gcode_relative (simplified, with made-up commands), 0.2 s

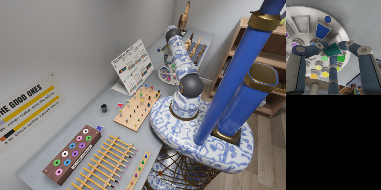R 359 -544 73, 1 1 -100, -8 -100 -1, 27, tips 0 -22 147, 18 10 146, -19 11 147. Base. Camera 10 593 822, 33 -63 -70, -88 -47 2

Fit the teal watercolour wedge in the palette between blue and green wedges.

G91 G1 X-3.8 Y-8.6 Z-15.4 A0.1 B0.0 C-0.3 S12.2
